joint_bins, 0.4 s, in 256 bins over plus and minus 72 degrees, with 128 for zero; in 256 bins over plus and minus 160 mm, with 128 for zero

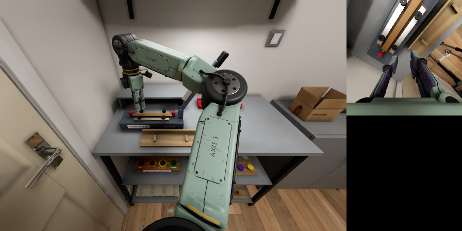R joints 28 117 -83 83 -64 99 110, 738 169 180, 1 1 -100, -78 -62 -1, 31. Torso joints 618. Base. Head 0 38. Camera 242 1 509, 78 1 -62, 1 -100 0

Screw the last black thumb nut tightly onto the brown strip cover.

133 128 137 137 129 133 99 65 128 128 128 128 128 128
